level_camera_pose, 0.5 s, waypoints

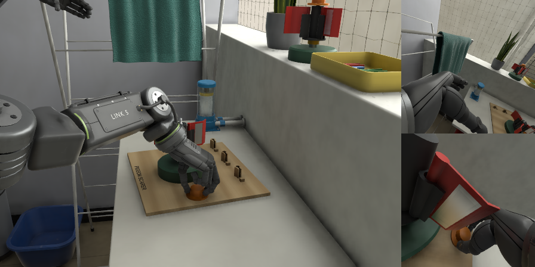R 0 382 650, 0 100 0, 100 0 -2, 26, tips 13 18 105, 20 58 106, 5 55 106, -8 34 55, -18 33 50. L -361 49 1076, 63 51 -59, -66 -5 -75, 81, tips 13 10 103, 18 -89 104, 3 -89 105, -11 -90 102, -24 -88 86. Base. Camera 1257, 1 37 93, 100 -1 0
R500595413500600500600500498026t500500500i500500500m500500500r500500500l500500500 L410512519563551441434495425081t500500500i500500500m500500500r500500500l500500500 B500500500

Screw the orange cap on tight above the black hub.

R499578415500600500592500538009t500511498i499492498m500495499r500500497l501500497
